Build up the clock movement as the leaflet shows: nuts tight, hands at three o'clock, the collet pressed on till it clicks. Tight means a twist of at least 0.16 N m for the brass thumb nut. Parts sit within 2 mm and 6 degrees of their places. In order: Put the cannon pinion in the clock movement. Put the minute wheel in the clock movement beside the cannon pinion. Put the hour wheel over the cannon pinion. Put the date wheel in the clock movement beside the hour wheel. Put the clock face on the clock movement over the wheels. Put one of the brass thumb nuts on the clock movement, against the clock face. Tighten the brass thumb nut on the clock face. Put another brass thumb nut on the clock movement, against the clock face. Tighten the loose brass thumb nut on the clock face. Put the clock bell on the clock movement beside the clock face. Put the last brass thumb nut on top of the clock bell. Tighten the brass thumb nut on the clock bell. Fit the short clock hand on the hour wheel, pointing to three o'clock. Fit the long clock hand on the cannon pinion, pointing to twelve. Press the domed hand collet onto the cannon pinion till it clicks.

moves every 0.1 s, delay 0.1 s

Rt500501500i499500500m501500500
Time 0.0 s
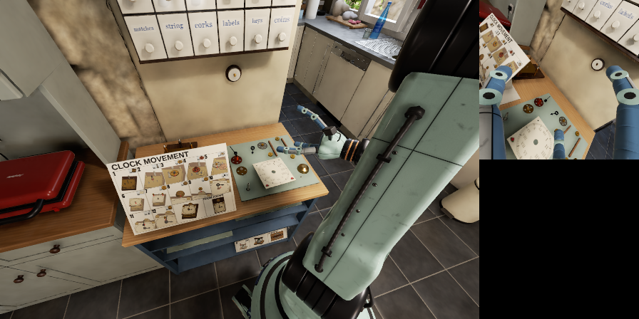C549 R546596360422519560560497580142t500418647i571541647m429541647e554512294

R496505500503498493500t500512500i490494500m510494500
R491514500506496481500
R484522500510492470500t500510499i491495499m509495499
R479529500513487461500t500507499i491495499m509495499
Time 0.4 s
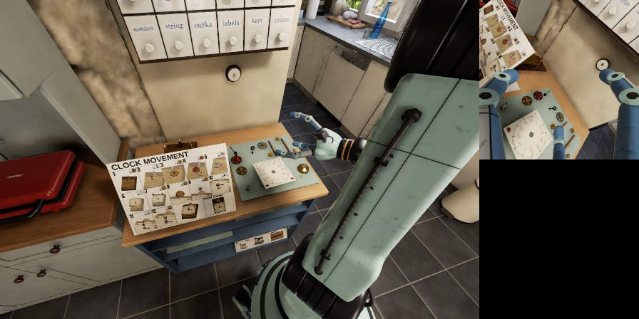C549 R542602360425533557551475582124t500430647i560535647m440535647e549511291

R477534500513482458500t500506500i490495500m510495500
R478534500511479458500t500505500i490494500m510494500
R477535500510476459500t500506500i489494500m511494500
R477535500508473462500t500507500i490494500m510494500
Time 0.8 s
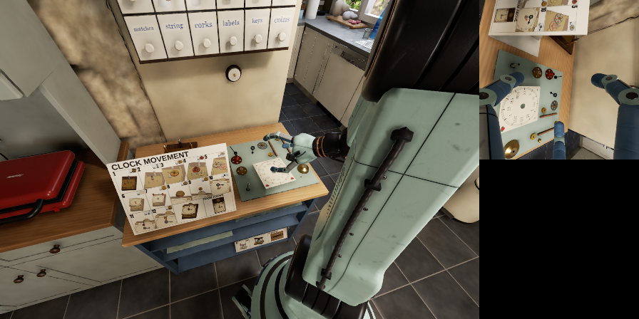C549 R532618360441567544496443582101t500437647i549528647m451528647e539509286

R477537500505469463500t500508500i490494500m510494500
R478538501502467464500t500508500i490494500m510494500
R478539501500465467500t500509500i490494500m510494500
R477540501497463469500t500509500i490494500m510494500
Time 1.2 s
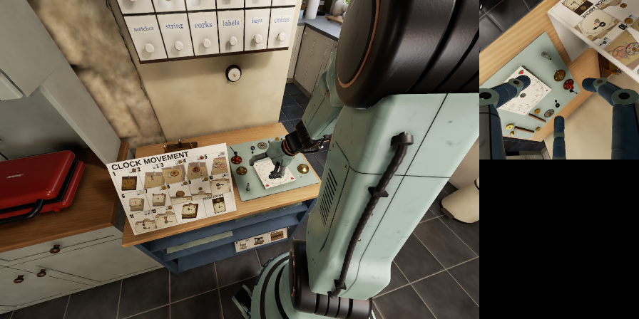C549 R523636360467591524430459559076t500448646i537521647m463521647e535511291

R477541501494462472500t500510500i490494500m510494500
R477542501492461475500t500512500i489494500m511494500
R482539501492468480500t500512500i489494500m511494500
R490531501494480488500t500512500i490494500m510494500
